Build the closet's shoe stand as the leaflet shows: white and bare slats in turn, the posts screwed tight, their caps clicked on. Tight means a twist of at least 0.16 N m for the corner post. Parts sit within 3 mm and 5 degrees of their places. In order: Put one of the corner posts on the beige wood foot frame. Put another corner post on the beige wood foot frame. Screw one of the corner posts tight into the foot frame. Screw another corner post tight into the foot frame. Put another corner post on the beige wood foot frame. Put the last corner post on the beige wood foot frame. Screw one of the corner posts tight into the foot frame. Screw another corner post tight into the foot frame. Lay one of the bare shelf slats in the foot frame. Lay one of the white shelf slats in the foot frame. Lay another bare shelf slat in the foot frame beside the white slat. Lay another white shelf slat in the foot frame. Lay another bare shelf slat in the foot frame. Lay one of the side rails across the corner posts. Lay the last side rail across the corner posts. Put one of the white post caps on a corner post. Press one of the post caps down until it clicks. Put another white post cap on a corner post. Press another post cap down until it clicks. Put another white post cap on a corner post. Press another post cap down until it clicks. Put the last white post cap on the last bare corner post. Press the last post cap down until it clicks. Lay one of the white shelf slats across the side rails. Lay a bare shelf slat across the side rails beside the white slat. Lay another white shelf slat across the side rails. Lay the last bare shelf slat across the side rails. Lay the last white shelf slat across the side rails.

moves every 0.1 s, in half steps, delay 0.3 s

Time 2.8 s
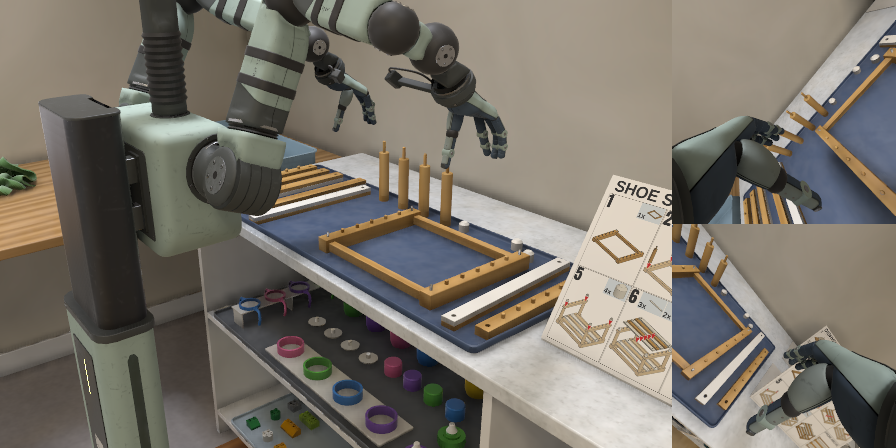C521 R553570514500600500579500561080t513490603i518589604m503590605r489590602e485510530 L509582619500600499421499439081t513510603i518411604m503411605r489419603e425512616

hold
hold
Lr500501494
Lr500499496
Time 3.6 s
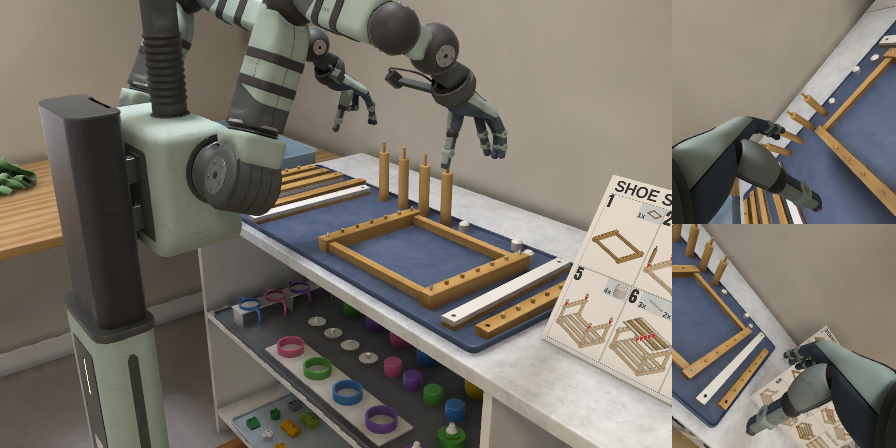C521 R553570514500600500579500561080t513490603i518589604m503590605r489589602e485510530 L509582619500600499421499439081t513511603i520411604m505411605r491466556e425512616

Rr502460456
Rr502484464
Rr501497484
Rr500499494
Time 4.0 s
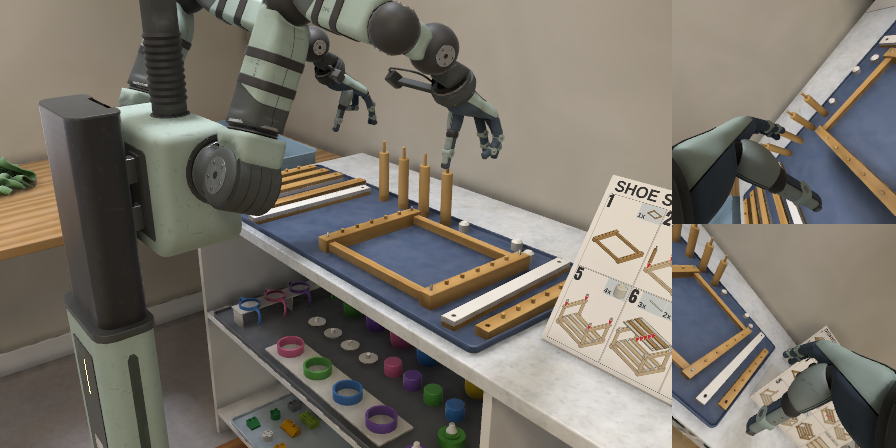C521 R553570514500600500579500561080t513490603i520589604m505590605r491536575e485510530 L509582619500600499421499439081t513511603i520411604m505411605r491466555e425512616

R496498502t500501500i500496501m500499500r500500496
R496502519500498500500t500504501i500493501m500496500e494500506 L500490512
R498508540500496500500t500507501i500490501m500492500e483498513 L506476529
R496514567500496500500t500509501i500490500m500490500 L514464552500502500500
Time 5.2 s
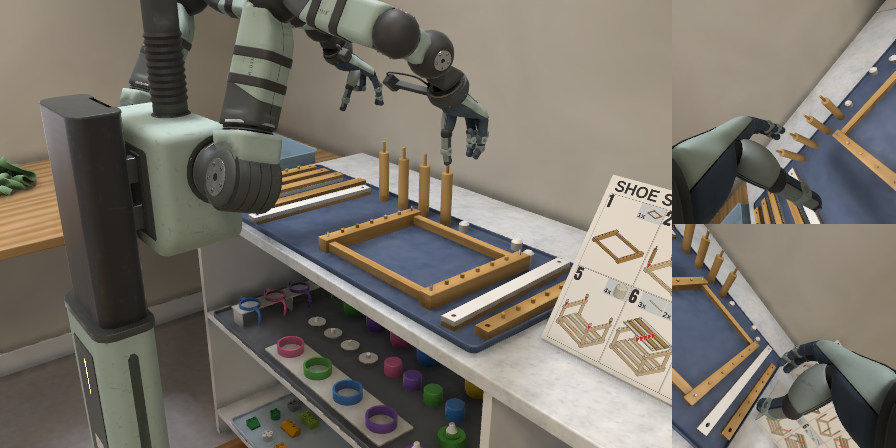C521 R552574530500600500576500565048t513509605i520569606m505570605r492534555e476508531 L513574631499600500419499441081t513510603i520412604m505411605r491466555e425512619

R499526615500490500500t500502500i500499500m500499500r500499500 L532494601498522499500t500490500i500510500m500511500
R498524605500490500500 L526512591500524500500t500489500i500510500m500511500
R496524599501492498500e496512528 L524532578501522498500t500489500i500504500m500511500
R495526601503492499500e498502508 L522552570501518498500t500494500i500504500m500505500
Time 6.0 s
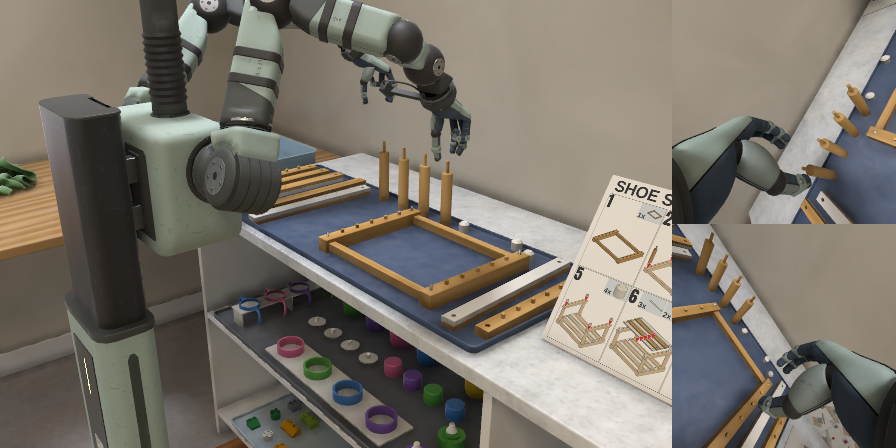C521 R552585573500600500568500574044t513511604i520568606m505568605r492533555e475513545 L524582666499600500407499464049t513491604i520431606m505430605r491466555e434526637

R500526601501492498500e541514505 L511576534499504497500t500502500i500499500m500500501r500500501
R497526602501492498500e547520511 L507564525499504497500
R497526602501492498500e545530526 L504544516m500499500
R499528603501494498500e545540535 L500522507
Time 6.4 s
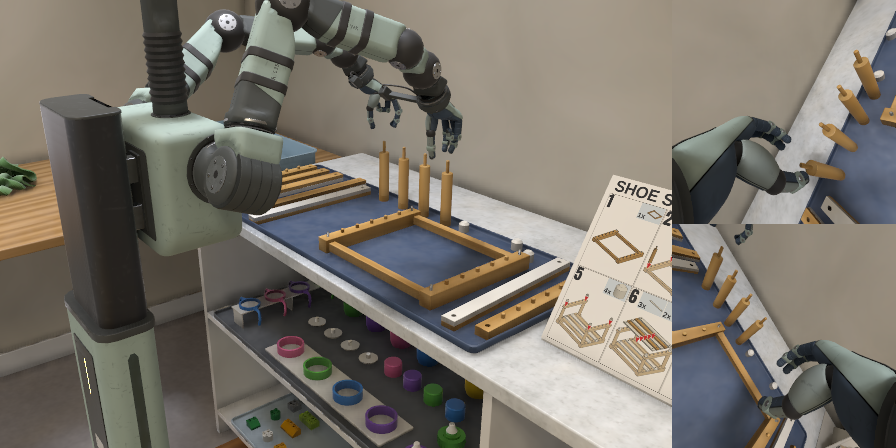C521 R552592597500600500562500578044t513511604i520568606m505568605r492534555e481515546 L528601676499600499405499469041t513487604i520434605m505434605r492466555e439537644

R497530602501494498500e542550543 L499508502
R498528600500494500500e537558551
R497530602500494500500e540566551
R498530600501494498500e539574548
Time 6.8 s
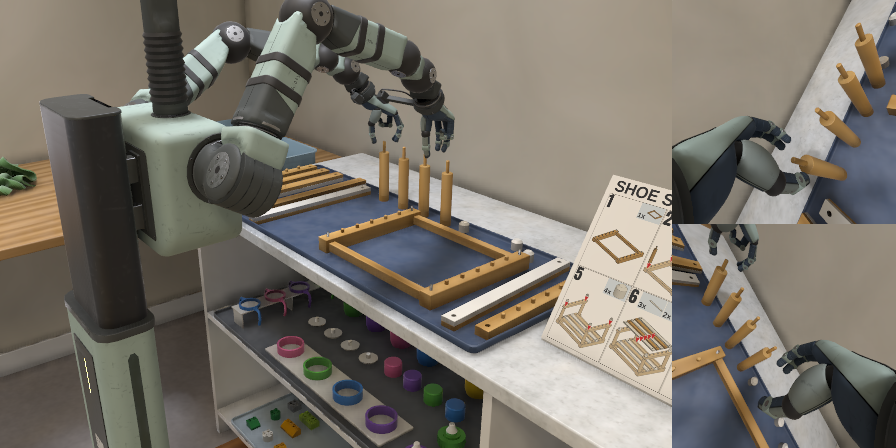C521 R552598620500600500558500581044t513511604i520568606m505568605r492534555e490523553 L529607679500600499405500470044t513489604i520433605m505433605r492466556e440541646

R500528592503494499500e531582550
R497524574e524576543
R497516549501498498500
R497506526
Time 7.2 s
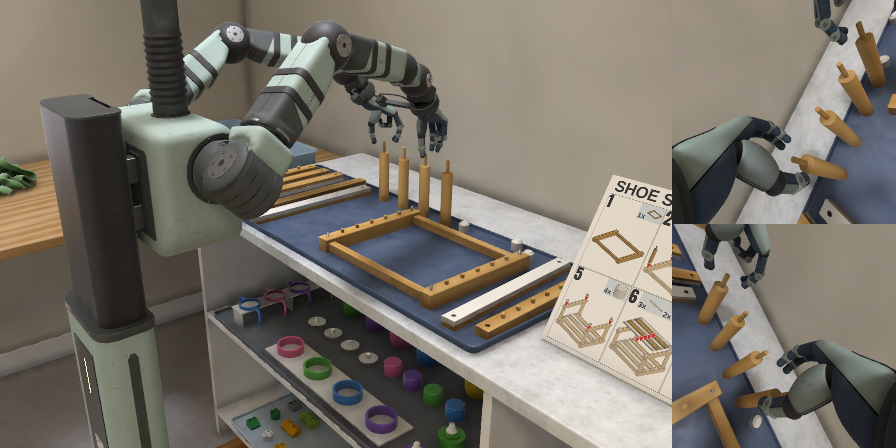C521 R551605642499600500555500584044t513511604i520568606m505568605r492534555e497538564 L529607679500600499405500470044t513489604i520433605m505433605r492466556e440541646

R499500506
hold
hold
hold
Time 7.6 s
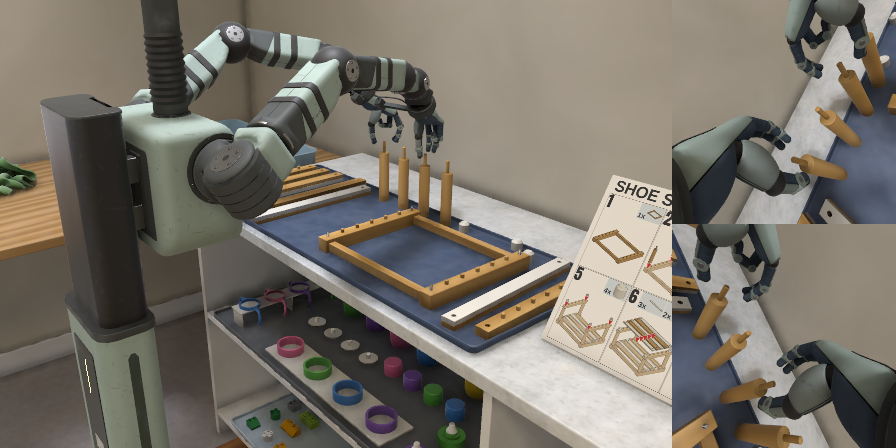C521 R551607650500600500554500584044t513511604i520568606m505568605r492534555e499545568 L529607679500600499405500470044t513489604i520433605m505433605r492466556e440541646

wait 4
R499496495 L496496495
hold
L498496496
hold
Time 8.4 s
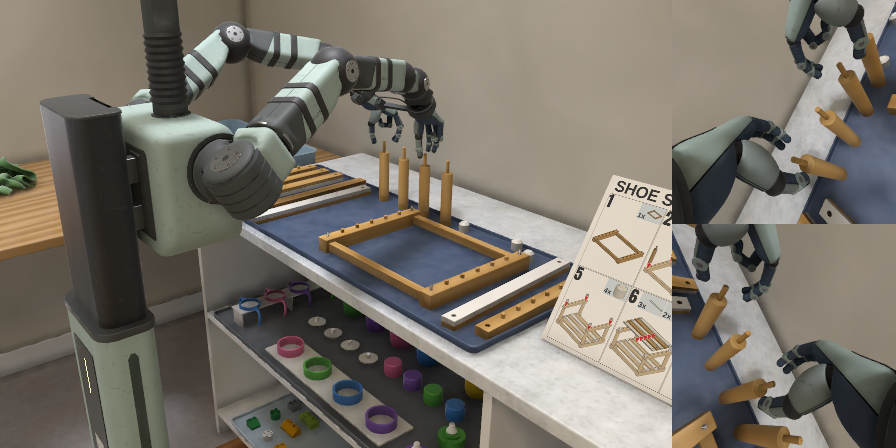C521 R551607650500600500554500584044t513511604i520568606m505568605r492534555e499545568 L528607679500600499405500470044t513489604i520433605m505433605r492466556e440541646

hold
R497514494 L499514497502500501500
R495532493502498501500 L497530498501500503500
R496540495 L497540498
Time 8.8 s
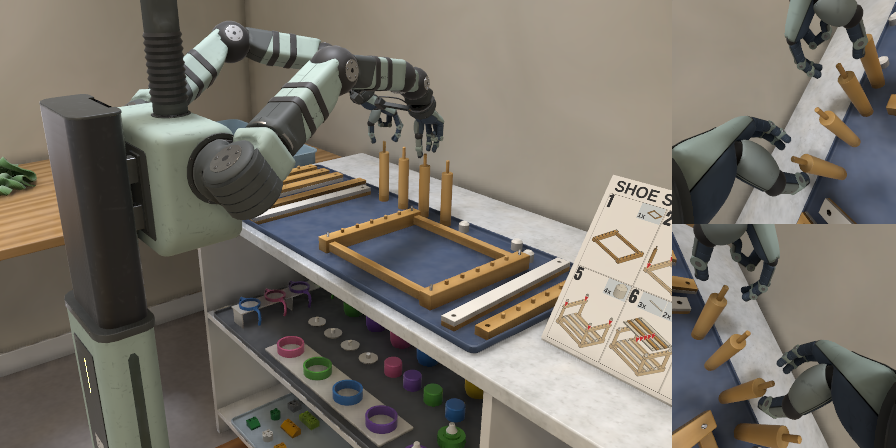C521 R551607650500600500554500584044t513511604i520568606m505568605r492534555e499545568 L528607679500600499405500470044t513489604i520433605m505433605r492466556e440541646

R498540496t500502500i500498500m500498500 L498542499t500498500i500502500m500502500
R498536496t500505500i500495500m500495500 L498536499t500495500i500505500m500505500
R498530496t500508500i500492500m500492500 L498528496t500491500i500508500m500508500
R498514496t500510500i500490500m500490500 L498514496t500489500i500510500m500510500
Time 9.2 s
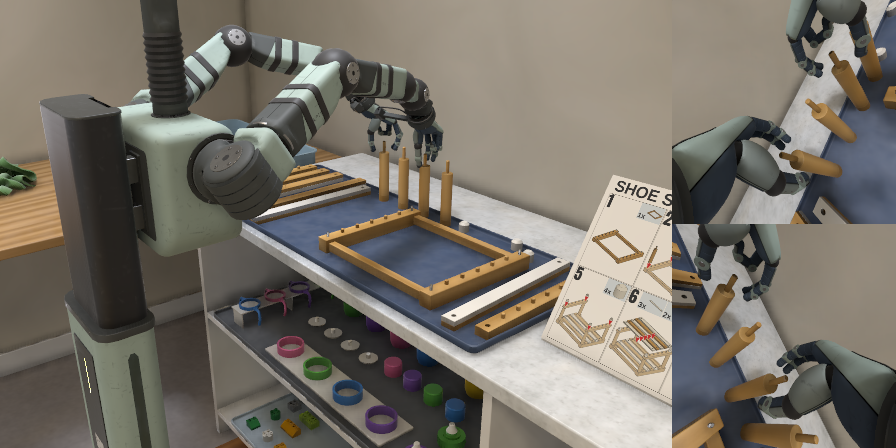C521 R551616649499600501553500585043t513512604i520567606m505567605r492534555e499547568 L528616679498600499405498470042t513488604i520434605m505434605r492466556e441544647

Rt500511500i500492500m500490500 Lt500489500i500510500
R498498496t500505499i499496499m500497499 Lt500496499i500502500m500503499r500500499
Rt500499500i500498500m500499500 Lt501489497i499505499m500506498r500500497
Rt500505499i499496499m500496499 Lt502480493i499509497m500510496
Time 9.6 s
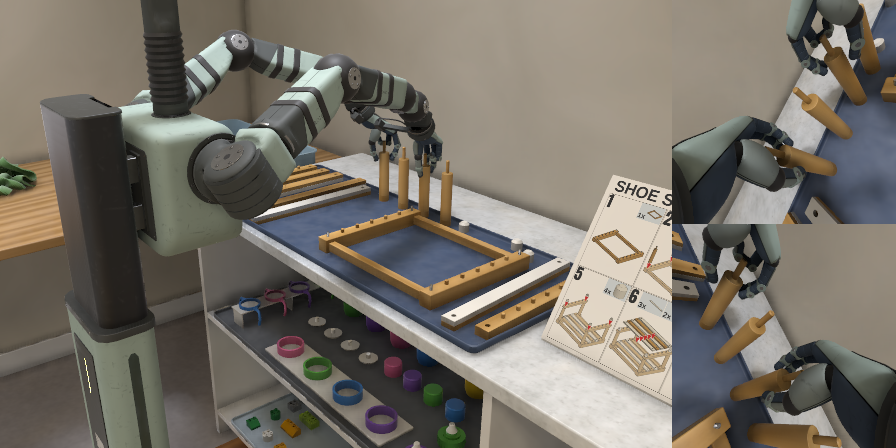C521 R551619649499600501553499585023t513521605i520557606m505557605r492534555e500549569 L528619679499600499405498470023t513478604i520444605m505443606r492466556e442546648

Rt501514496i499492498m500492497r500500498 Lt502480493i499510497m500511496
Rt502522493i499490497m500490496 Lt502479493i499511497m499512496r500500498
Rr500500498 Lr500500498
Ri499490497r500500498 Lr500500498
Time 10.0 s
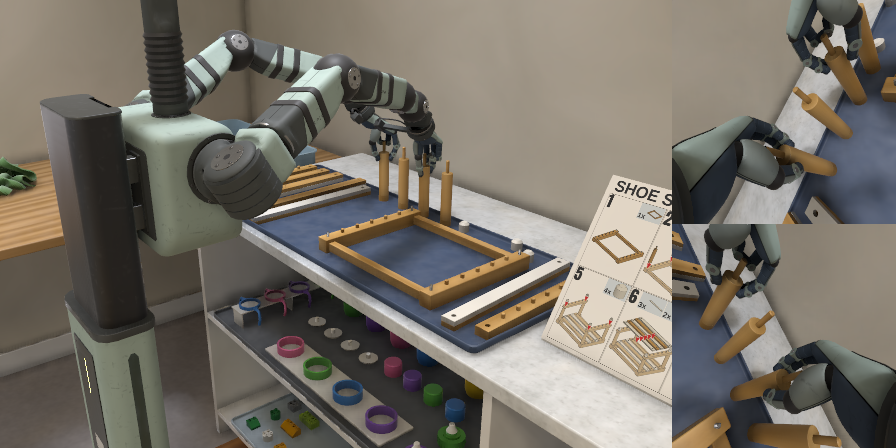C521 R550619649499600501553500585019t513523604i520555605m505555605r492534554e500549569 L528619679499600499405498470019t513476604i520445605m506444605r492466553e442546648

Rm499490496r500500498 Lm500512495r500500498
Rt502520493r500500498
Rt502521493i498489497r500500498 Lr500500498
Rr500500498
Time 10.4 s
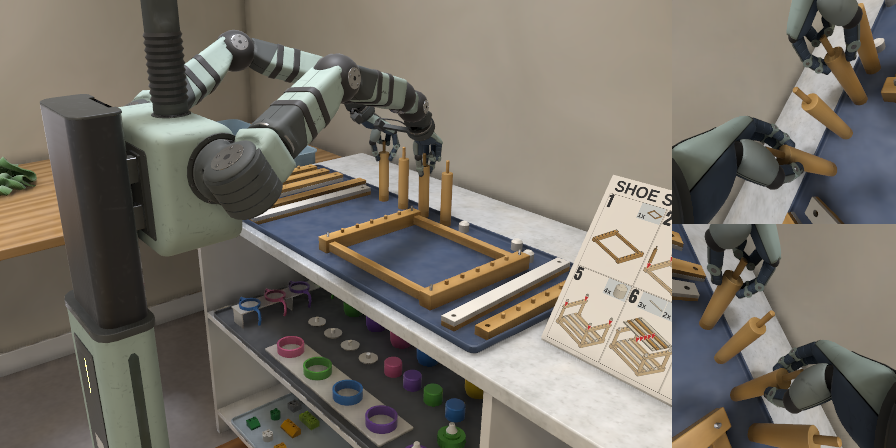C521 R550619649499600501553500585019t513523604i521555605m505555605r492534552e500549569 L528619679499600499405499470019t513476604i520445605m505445605r492466550e442546648

Rr500500498
R498494496r500501498 L499494497r500499498
R498478496r500501498 L499476497
R498456496 L498454496
R497428494t501520493m500491497r500501498 L494428494
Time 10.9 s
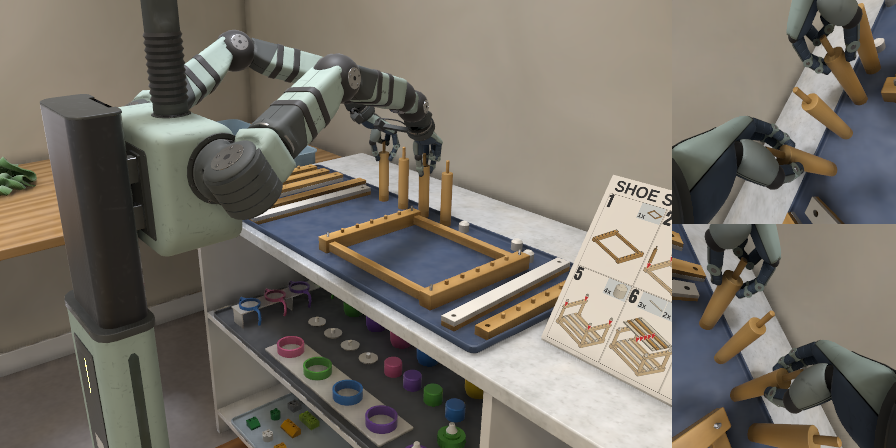C521 R550619649499600501553499585018t513524604i521555605m504554605r492534549e499549569 L528619679499600499405498470019t513476604i521445605m505445605r492466549e442546648

R489412487 L488414489
R467426472 L466428474502500501500
R448454459t502519494i498490497e467434470 L448456459
R448480461t502518494e478448469 L448478461
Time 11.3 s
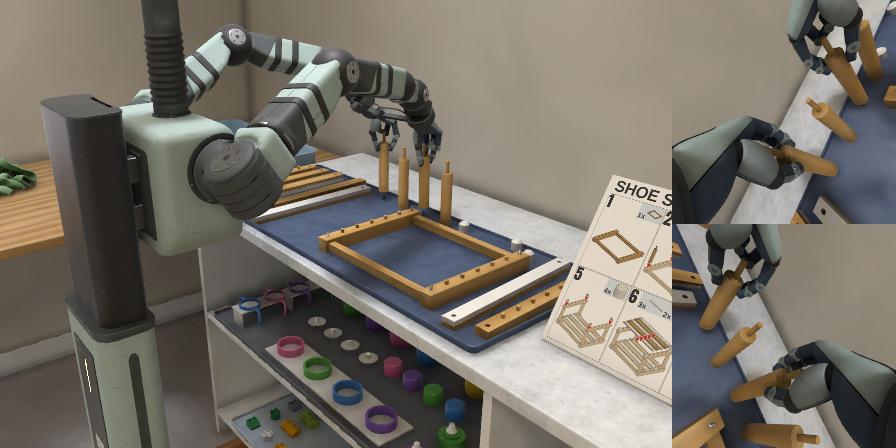C521 R550608649500600501553499585018t513524604i521555605m504555605r492536547e497542566 L528608679499600499405499470019t513476604i521445605m505445605r492465547e439539645

R464492470e491468476 L463492472
R484500484499500502500t502519494e499488490 L484500484
R497502494e503500499 L497502494
Re503504502
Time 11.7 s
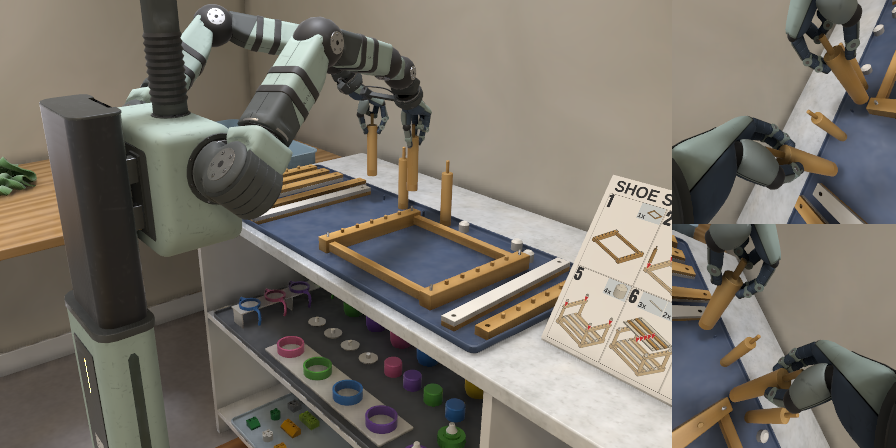C521 R540599641500600501553499585018t512524604i520555605m505555605r492536547e491529560 L517599671499600500405499470019t513476604i521445605m505445605r492465547e429530644

hold
hold
hold
hold
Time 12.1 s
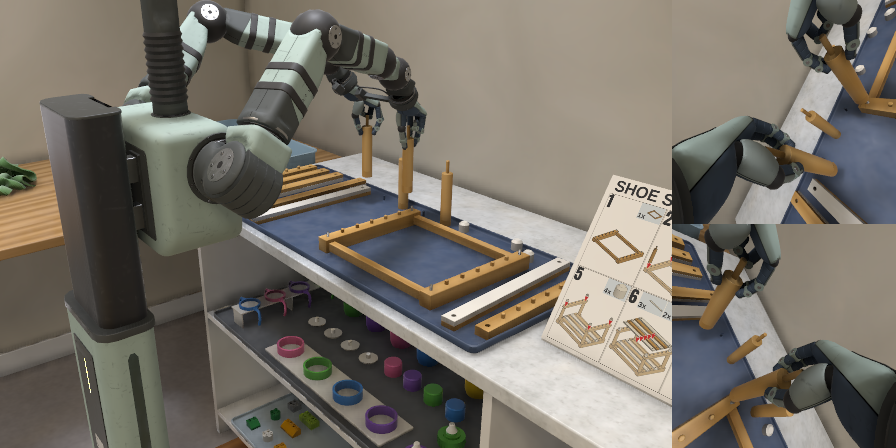C521 R540600641499600501553500585018t512524604i520555605m505555605r492536547e491528559 L517600671498600500405498470019t513476604i521445605m505445605r492465547e428530644

R498498499
hold
L499498497
Lt501479492i498511496r500499500
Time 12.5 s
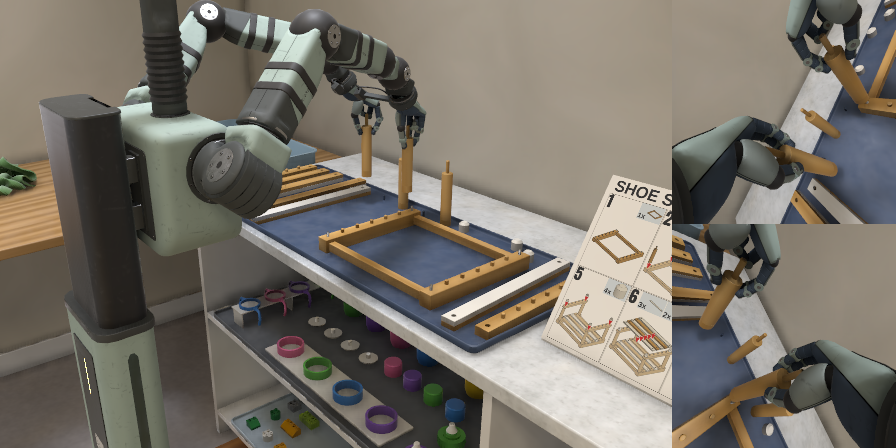C521 R539600640499600501553500585018t512524604i520555605m505555605r492536547e491528559 L517600670498600500405498470019t513476604i521445605m505445605r492465547e428530644

hold
hold
Re517506494
hold
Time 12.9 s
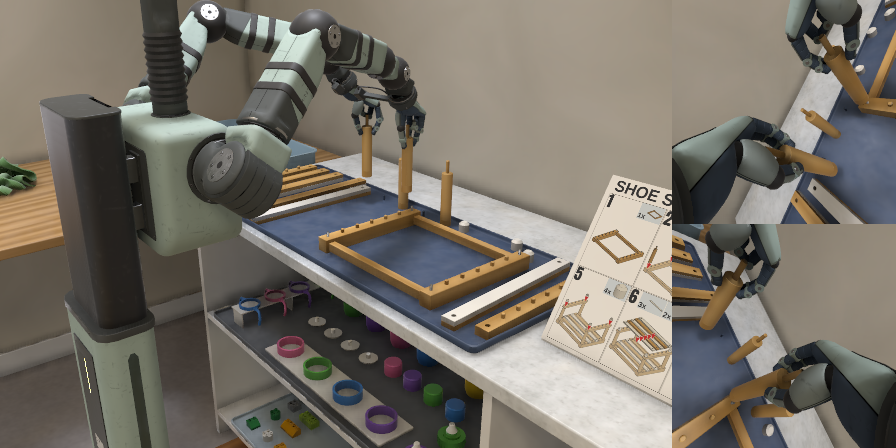C521 R539599641499600501553500585018t512524604i520555605m505555605r492536547e491528559 L517600670498600500405498470019t513476604i520446605m505445605r492464547e428530644

Re516506496
hold
hold
hold
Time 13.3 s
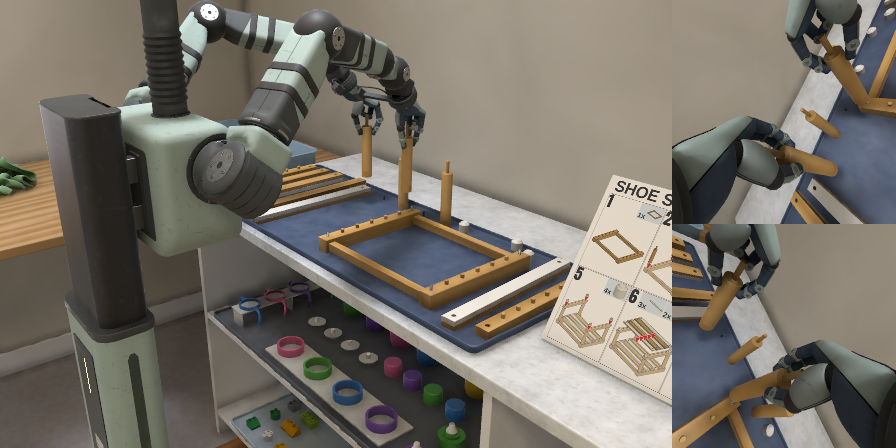C521 R539599641499600501553500585018t512524604i520555605m505555605r492536547e493529558 L517600670498600500405498470018t512476604i520446605m505445605r492464547e428530644

B500496500
B500484501
B499469502
B499460502
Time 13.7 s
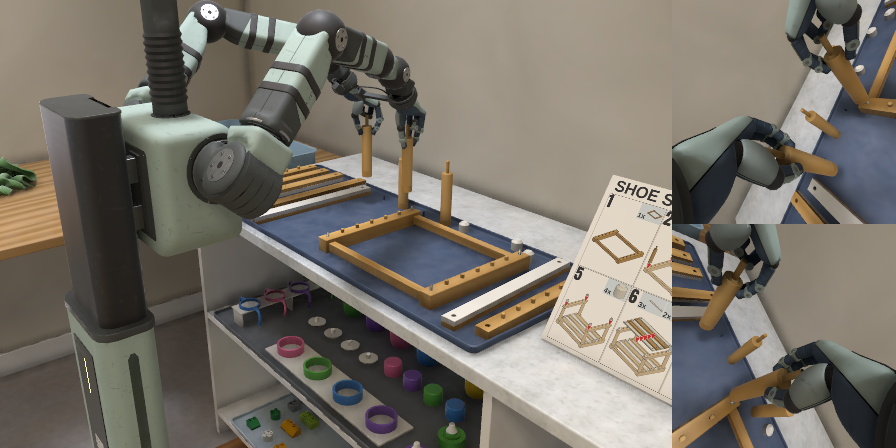C521 R539599641499600500553500585018t512524604i520555605m505555605r492536547e494529557 L517600670498600500405498470018t512476604i520446605m505445605r492464547e429530644

B499463501
B499476500
hold
hold
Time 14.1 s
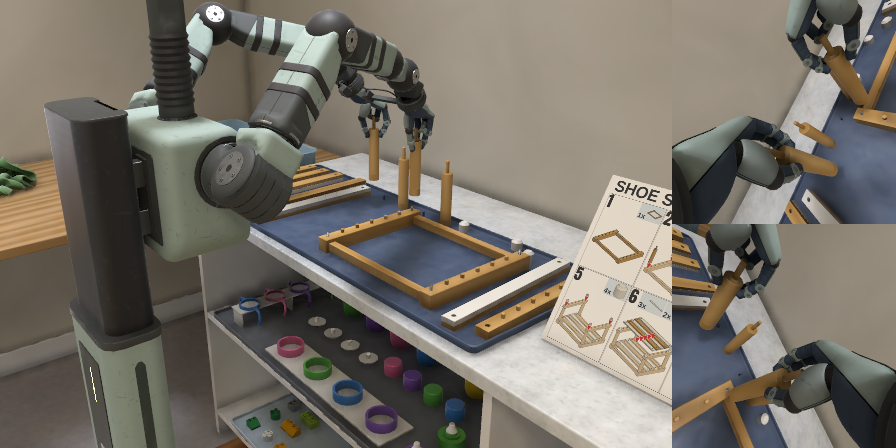C521 R547599630499600501553500585018t512524604i520555605m505555605r492536547e503528545 L525599659498600500405498470018t512476604i520446605m505445605r492464547e437530632

hold
hold
R508498486
hold
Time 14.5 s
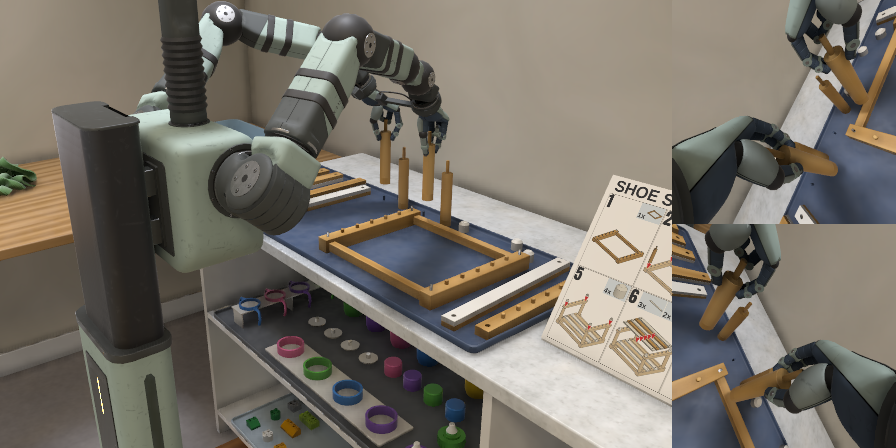C521 R548600628500600500553500585018t512524604i520555605m505555605r492536547e503529544 L526600658499600499405498469018t512476604i520446605m505445605r492464547e438530631

Rt503518494
hold
hold
Lt503479492
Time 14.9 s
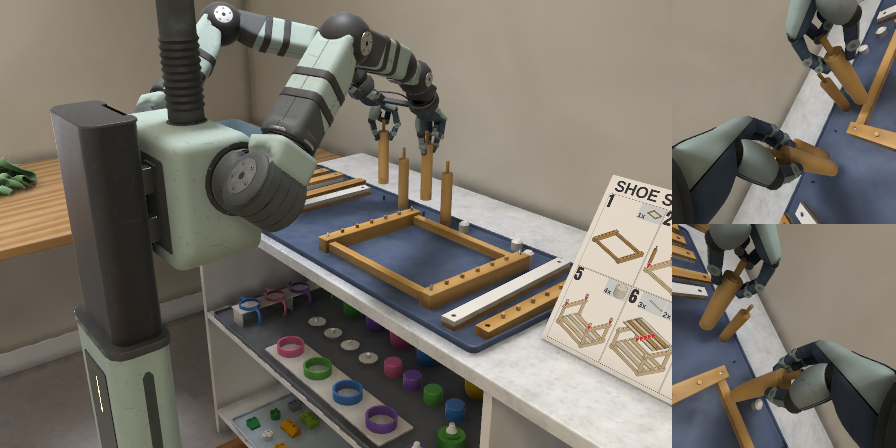C521 R550599626499600501553500585018t512524604i520555605m505555605r492536547e504529544 L527599656498600500405498470018t512476604i520446605m505445605r492464547e438530630

R507498492 L510498494
R525498484 L530498492
R546500473 L549500480
R564500461 L559504453
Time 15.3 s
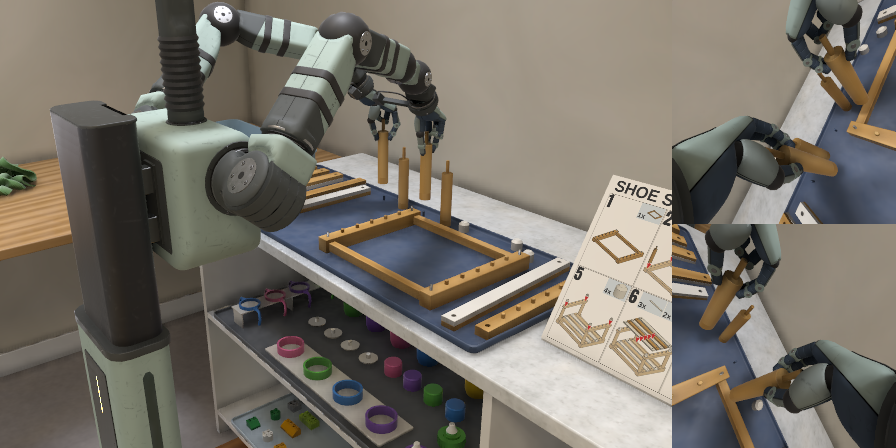C521 R549599627499600501553500585018t514523604i520555605m505554605r492536547e504529544 L527600657498600500405498470018t513476604i520446605m505445605r492464547e439530630

R570500446 L555506428
R564500429t501518494m501492497 L541508413
R556500419 L524514426499500497500
R548498417 L508522458
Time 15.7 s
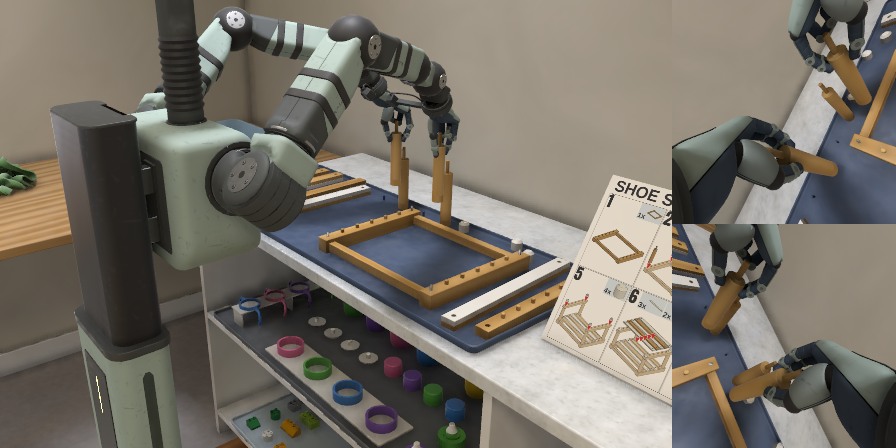C521 R562600620499600501553500585018t514523604i520555605m505554605r492536547e511530539 L539601648498600500405498470018t513476604i520446605m505445605r492464547e449532624

R546502416 L496526486
R546502416
R547502414
R547500411500502500500 L498498499
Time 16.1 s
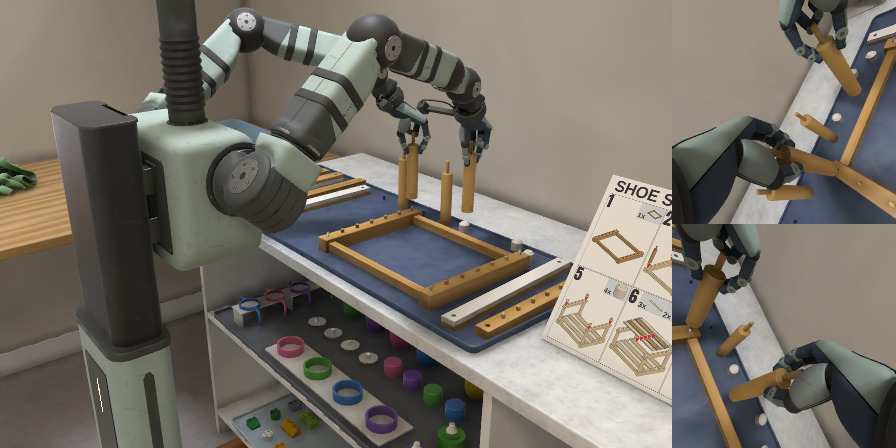C521 R574600602500600501553499585019t513523604i520555605m506554605r492536547e517527529 L543605638499600500405499470018t513476604i520446605m505445605r492464547e452533622

R544504417
R540510424
R532516440
R521520464
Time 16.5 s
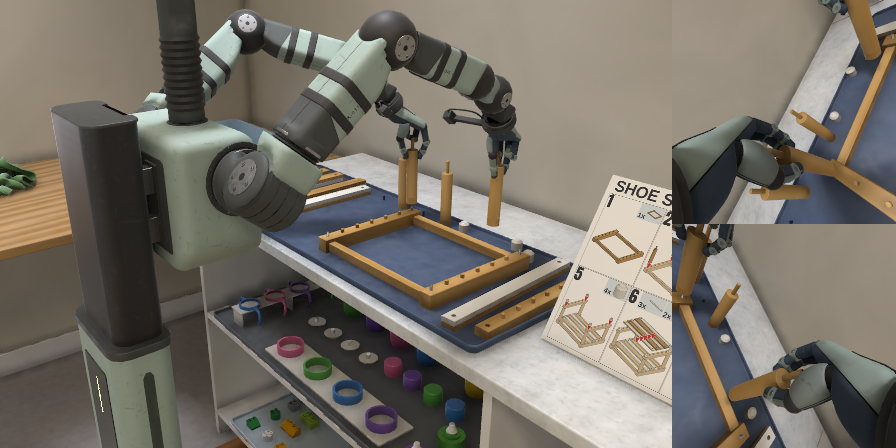C521 R585601583500600501554499584019t513523604i520555605m506554605r492536547e522526518 L543606638499600499405499470018t513476604i520446605m505445605r492464547e452533622

R510518483
R502510492
hold
hold
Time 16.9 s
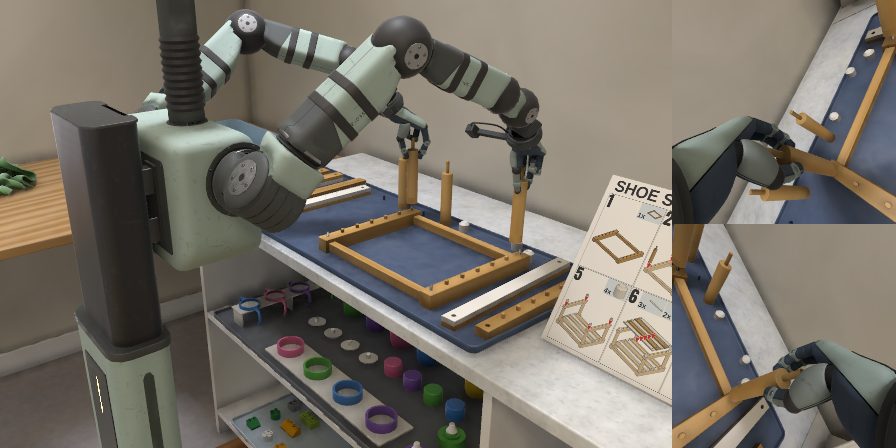C521 R591605574499600501553499584019t513523604i520555605m506554605r492536547e526528513 L543606638499600499405499470018t513476604i520446605m505445605r492464547e452533622

hold
hold
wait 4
R497498501
L497498501
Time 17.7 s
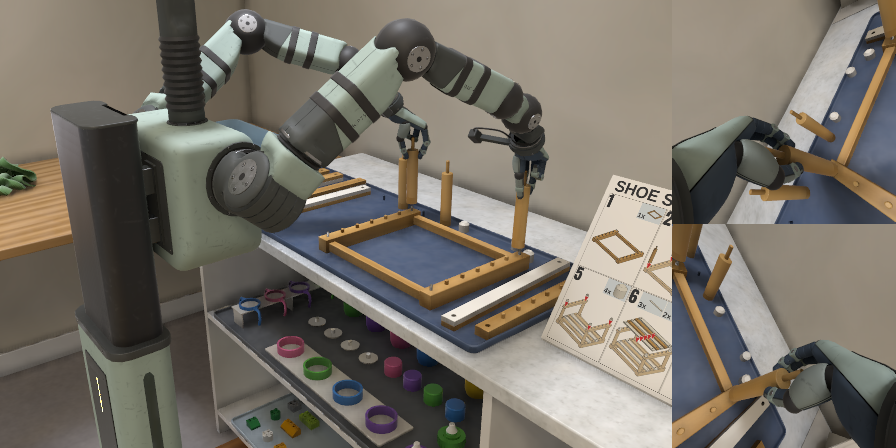C521 R591606574500600501554499584019t513523604i520555605m506554605r492536547e526528513 L543606638499600499405499470018t513476604i520446605m505445605r492464547e452533622

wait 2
L496500500
hold
R500500500 L497502501
R503504499 L498506499
R504506498 L498510499
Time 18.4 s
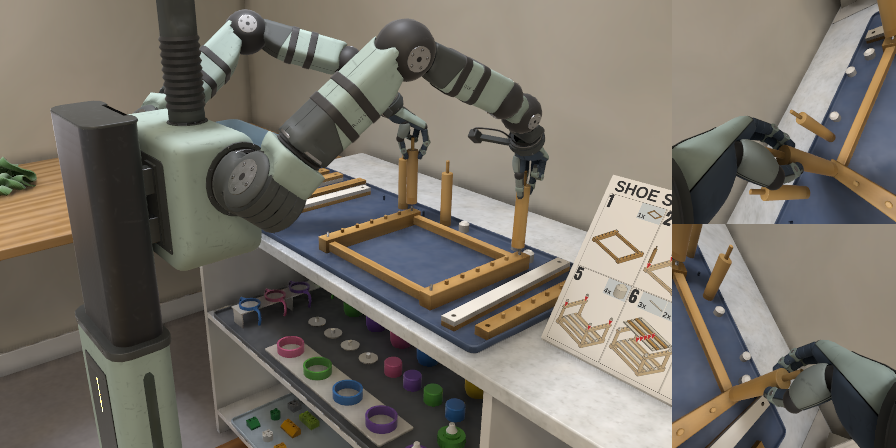C521 R591606574500600501554499584019t513523604i520555605m506554605r492536547e526529513 L542606638499600499405499470018t513476604i520446605m505445605r492464547e452533622

Rt500517495m499492497
R498500499 L497502501
R496502500 L496502500
R496506500 L496504500
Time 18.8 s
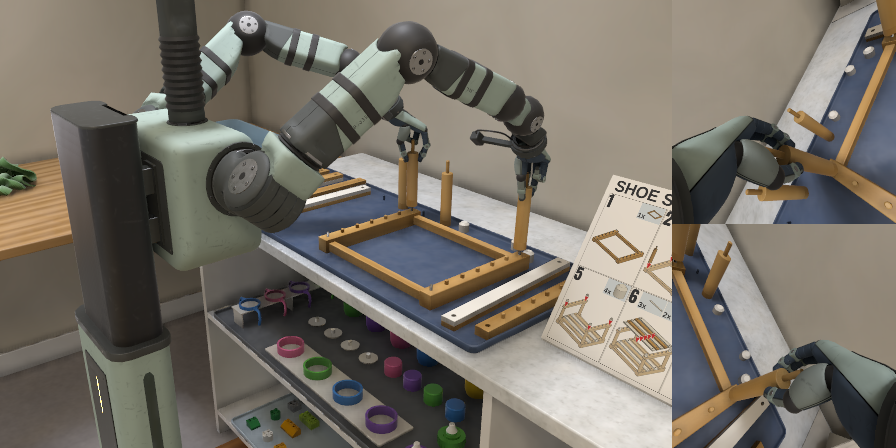C521 R592607574500600501554499584019t513523604i520555605m505554605r492536547e527530513 L543608638499600499405499470018t513476604i520446605m505445605r492464547e453534622

R496508500 L498506499
R496508500501500498500 L498508499502500501500
R494506499 L497508498
R495504497502500497500i498491497 L495506497503500499500
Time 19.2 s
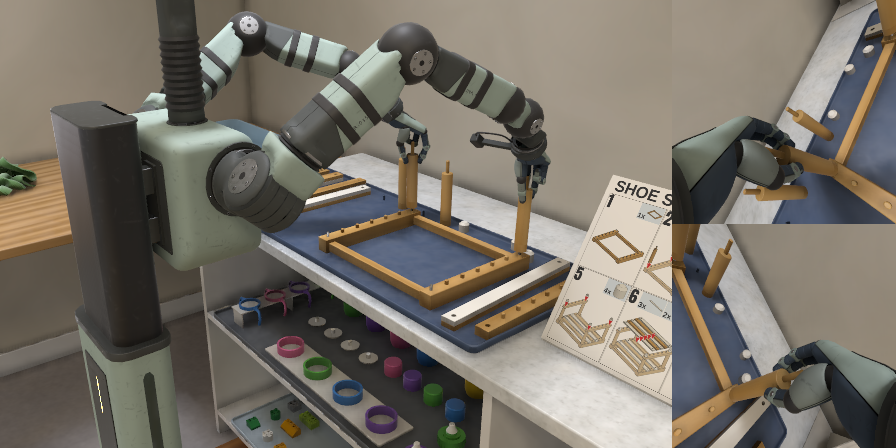C521 R592609574500600501554499584019t512523604i520554605m505554605r492536547e527530514 L543609638499600499405499470018t513476604i520446605m505445605r492464547e453535623

L497502498
R497500498
Rt502517495
hold
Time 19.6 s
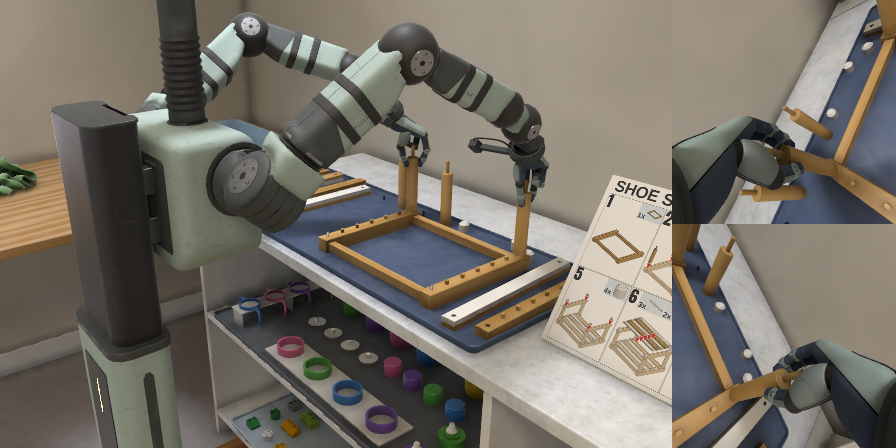C521 R592610574502600502554497584019t512523604i520555605m505555605r492536547e527530513 L543610638499600501405499470018t513476604i520446605m505445605r492464547e454535622

Lt502481494m500511496
R498500499497502501500t502515495i499491497m500493497 L496502502498502499500t501483495i497510497m500509497
R500502500496504502500t502514496i499492498 Lt501485496i498509497
R499502502496504502500t501513496 L495500504499504497500t501486496i498508498m500508497
R500502500499510502500i499493498m500494498 L496502502500510500500t501487496i499507498m500507497
R498502499500528500500t501513497 L496502502500526500500
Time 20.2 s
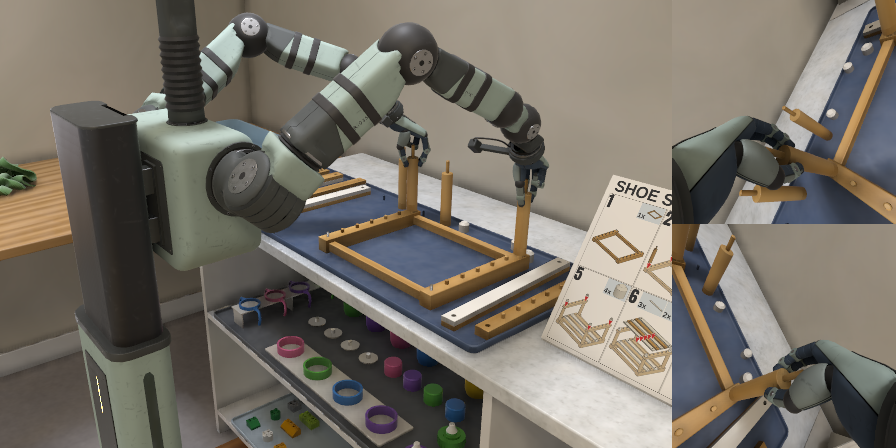C521 R592610574500600500555499584019t513523604i520555605m505554605r492536547e527530514 L543610638500600500404500471019t513476604i520445605m505445605r492464547e453535623

R498500499500550500500m500495498 L496502502500546500500t500488497
R497500501498578499500 L496500502500574500500t499489497m500506498
R496500500498602499500 L499500502500596500500
R496500500498610499500 L499502502500602500500
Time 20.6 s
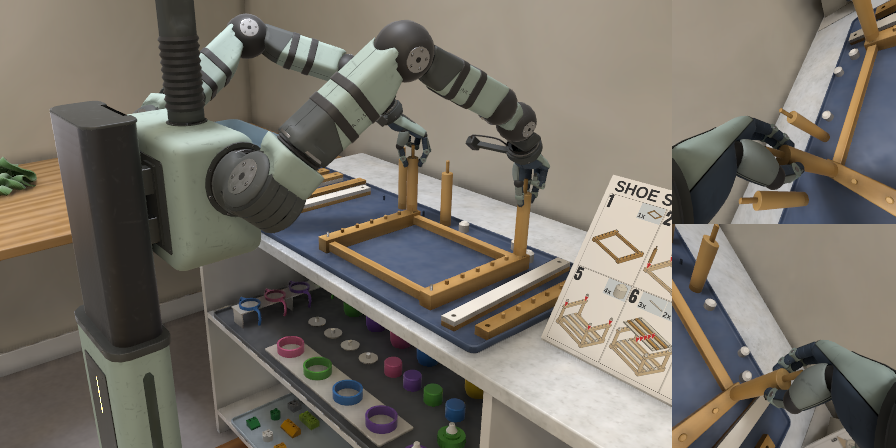C521 R592610574499600500576500565019t512523604i521554605m505554605r492536547e524528517 L543610638500600500400500497020t514477604i519445605m505444605r492464547e452536626

R498500499500606500500t502512496 L499500502500600500500i499507498
R498500499501590498500t503512497 L500500500500584500500
R496500500499566497500 L500500500501562498500t499489497
R496498500498536499500 L498500499501536498500i499507498
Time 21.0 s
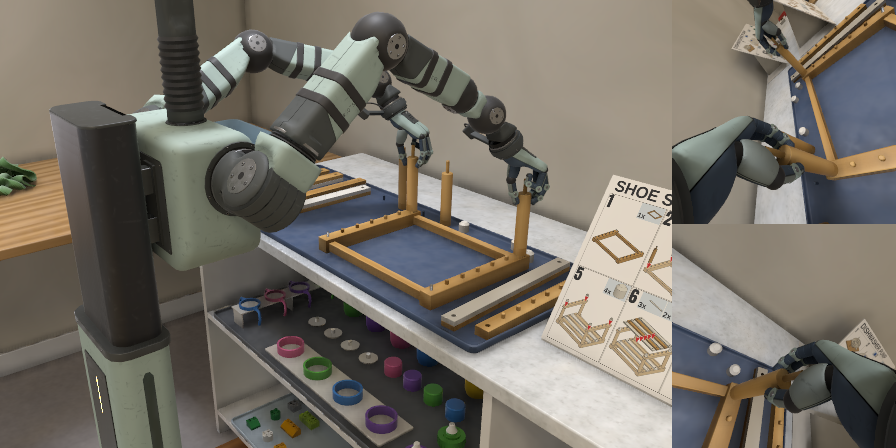C521 R592610574499600500600501493019t512523604i521555605m506555605r492536547e516529533 L543611638499600500424499565020t514477604i520445605m505445605r492464547e457549630

R497498501500512500500
Rt502510498i498494499m500495499 L497500498
Rt502508498i499495499m500496499
R497500501t502506499i499496499m500497499 Lt498491498i499505499m500504499
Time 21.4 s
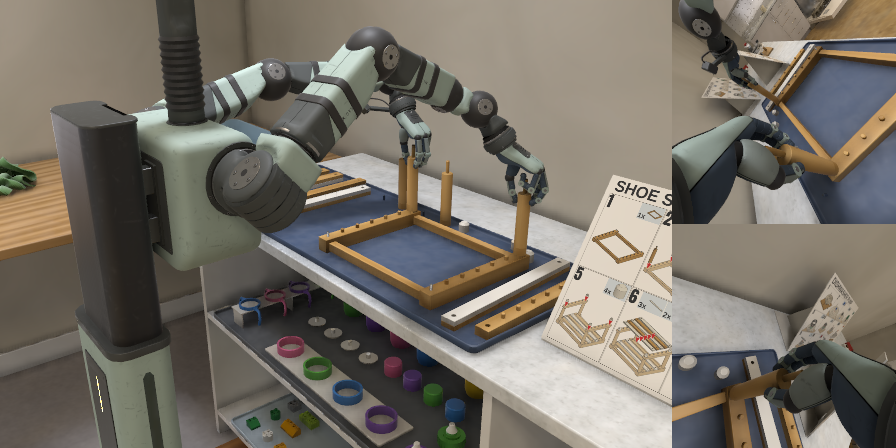C521 R592610574500600500595500470019t512523604i521555605m506555605r492536547e515534541 L543611638500600500440500580020t514477604i520445605m505445605r492464547e463560628

Rt501502499i500498499m500498499 L496502500t499497499i500502499m500502499
R497502501500498500500t500500499i500500499m500500499 L495502501500498500500t500501500i500499500m500499500
R497502501500494500500t500499500 L495502501500496500500
R497502501500490500500i500501500m500501500 L495500501500492500500t500501500
R498500499500474500500t500499500m500501500 L496498500500476500500t500501500i500499500m500499500
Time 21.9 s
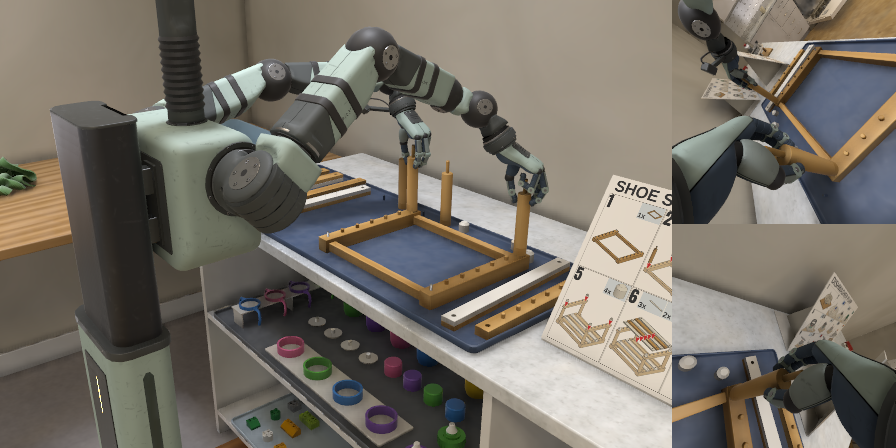C521 R592611574500600500596500471021t512522604i521556605m506556605r492536547e515534541 L543611639500600500440500580022t514478604i520444605m505444605r492464547e463559629

R497498498500452500500t500498500i500503500m500503500 L496498500500454500500t500503500i500498500m500498500
R498496496500422500500t500497500i500503500m500503500 L497496498500428500500m500497500
R499498495500396500500i500503500 L496496495501408498500m500499500e457430498
R500498496502386501500r500499502 L498496496501398498500
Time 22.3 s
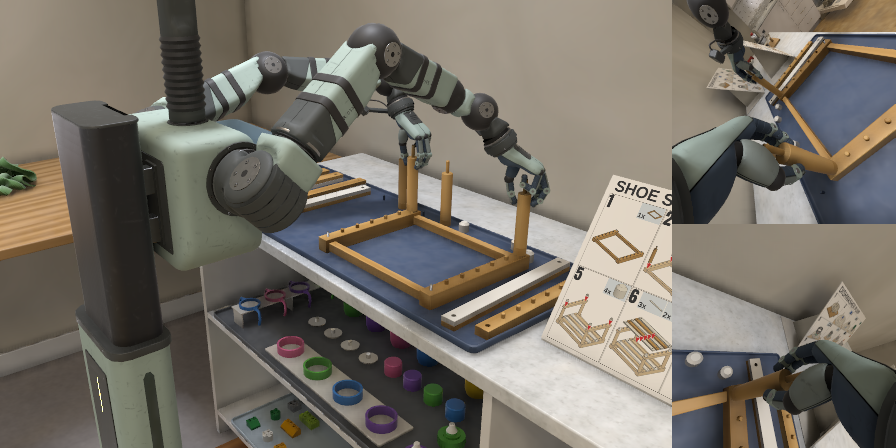C521 R592611574500600500600500491025t512520604i521557605m506558605r492536547e515530536 L543611639499600500425499566025t514479604i520441605m505442605r492464547e459552630

R502498497502384501500r500498505 L499498497500396500500
R504498498502382501500r500498505 L501500498500398500500
R503500499502382501500r500499505 L501500498501398498500m500499500r500501501
R500500500500384500500i499500500r500500504 L499500497501398498500r500501504
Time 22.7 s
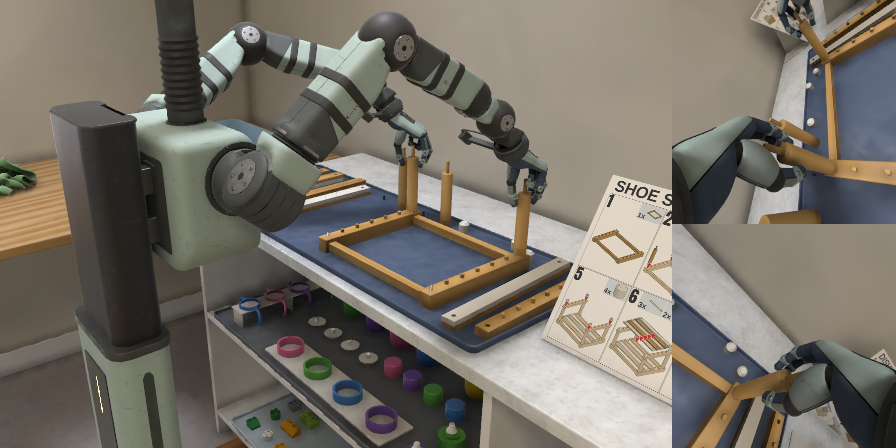C521 R591610574500600500567500574029t512518604i521560605m506560605r492534550e523528519 L542611639499600499401499489028t514481604i520440605m505441605r492464547e452538627

R498500499500388500500r500500503 L499500497500400500500t499501500r500502505
R498500496500406500500e560622500 L498498499500416500500r500501505
R500502496500428500500t500502500 L498500499500436500500r500501504
R498500496500458500500t500501500 L496500500500462500500r500500503
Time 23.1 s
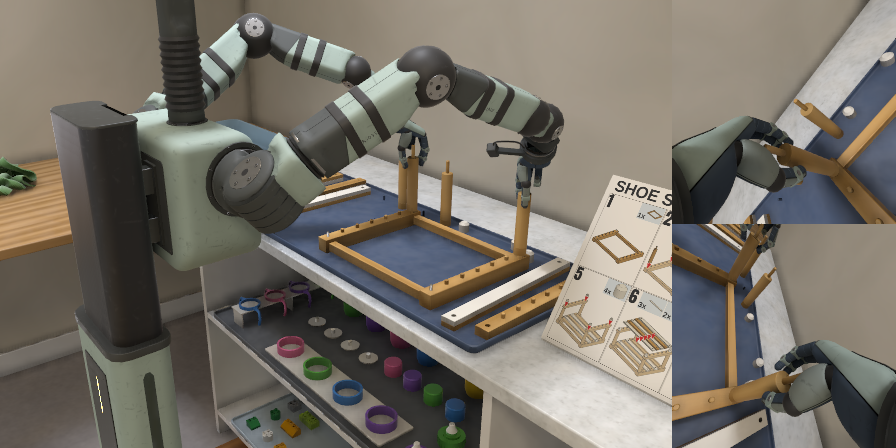C521 R592610575500600500488500599030t513517605i520560605m506560605r492534555e537544512 L543611639500600500435500424029t513481604i520440605m505440605r492466551e460535614

Li500499500
hold
R491496499
Rt500501500m500499500 L497498498i500501500m500501500
